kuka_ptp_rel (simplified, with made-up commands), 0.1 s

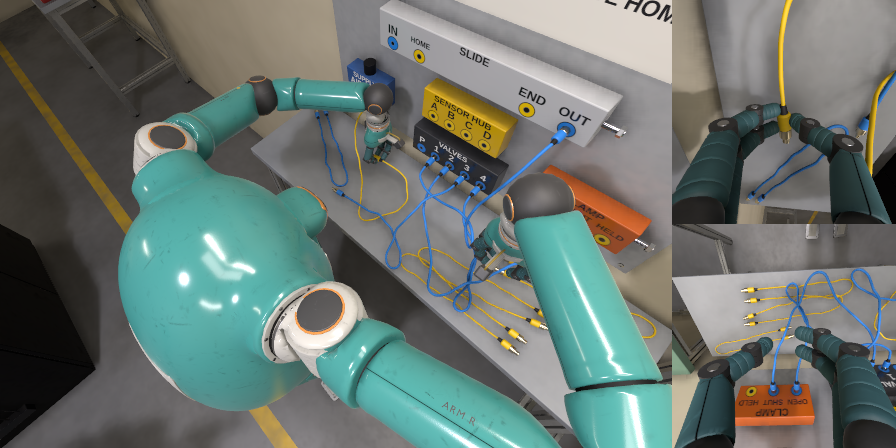R joints 95 105 -71 133 105 -84 -40, 338 -333 1054, 12 -1 -99, 0 100 -1, 24, tips 0 -21 145, 12 20 146, -12 20 146. L joints 71 38 -59 87 66 -94 62, 502 130 834, 3 8 -100, -100 -5 -4, 8, tips 0 14 144, 12 -11 146, -12 -11 146. Torso joints 474. Base. Camera 11 -368 1675, 26 44 -86, 72 -68 -13

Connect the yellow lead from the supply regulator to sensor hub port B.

R: GRIP(24.0)
L: PTP_REL {A1 0.96, A2 0.41, A3 0.19, A4 1.23, A5 1.05, A6 -0.82, A7 -2.95}
L: GRIP(0.0)
